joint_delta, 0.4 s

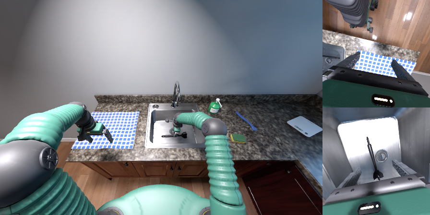R joints 6 62 22 79 -42 30 126, 642 -122 912, 27 1 -96, 96 1 27, 110. L joints 19 13 -6 108 2 58 -25, 418 356 1149, 0 0 -100, 0 100 0, 110. Torso joints 752. Base. Head 0 46. Camera 115 1 1741, 69 0 -72, 0 -100 0

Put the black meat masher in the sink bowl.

R543352550614536549492500 L500499500500500500500500 B500500500
